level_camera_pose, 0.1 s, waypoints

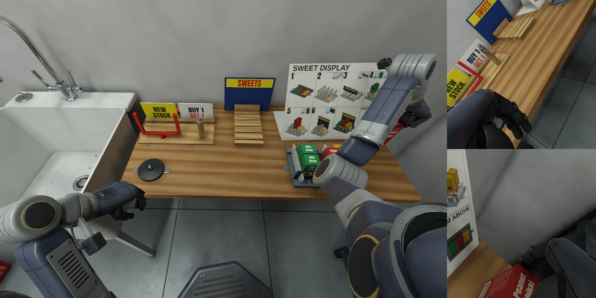R 553 436 446, 0 100 0, 100 0 10, 45, tips 15 15 124, 24 75 125, 6 75 125, -10 43 56, -22 41 51. L -246 512 188, 0 100 0, -51 0 -86, 14, tips 15 -32 124, 24 -61 126, 7 -60 125, -10 -40 66, -22 -40 59. Base. Camera 614, 0 78 62, 100 0 0
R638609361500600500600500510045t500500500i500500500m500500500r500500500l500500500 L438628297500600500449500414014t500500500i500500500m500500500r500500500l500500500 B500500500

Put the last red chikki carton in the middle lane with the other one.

R631605360500600500599500513030t501512499i499493499m500495499l501499501 L439628297500600501449500414014 B500499500
